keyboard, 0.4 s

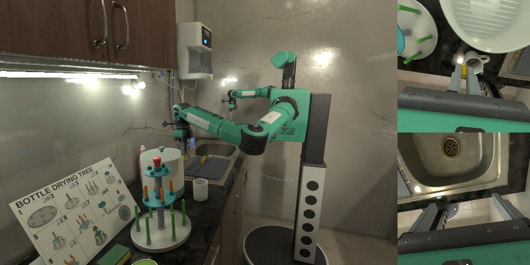R 293 320 1885, 0 100 0, 35 0 94, 110. L -80 341 1002, 0 100 0, 33 0 94, 10. Base. Camera 609, 0 23 97, 100 2 0

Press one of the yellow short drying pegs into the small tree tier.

L> a55 r38 s89 x10
